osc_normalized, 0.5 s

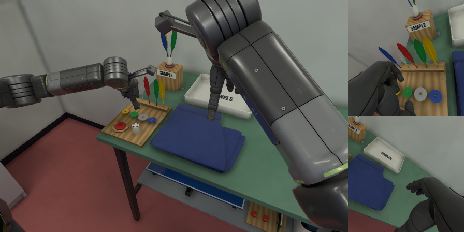R 456 -243 331, 0 0 -100, 100 0 0, 96, tips 15 -12 123, 21 106 124, 4 106 125, -13 107 122, -28 104 102. L 570 122 109, 10 -11 -99, -76 -65 0, 28, tips 16 -17 107, 16 -77 107, 6 -44 74, -10 -40 66, -21 -39 60. Base. Camera 82 -363 608, 64 42 -64, 54 -84 -1

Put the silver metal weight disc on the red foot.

[0.000, 0.000, 0.000, 0.000, 0.000, 0.000, -1.00, 0.000, 0.000, 0.000, 0.000, 0.000, 0.000, 0.000, 0.000, 0.000, 0.000, 0.000, 0.000, 0.000, 0.000, 0.000, 0.084, 0.005, -0.349, -0.026, -0.027, 0.052, 0.39, 0.000, 0.000, 0.000, 0.000, 0.000, 0.000, 0.000, 0.000, 0.000, 0.000, 0.000, 0.000, 0.000, 0.000, 0.000, 0.000, 0.000, 0.000]
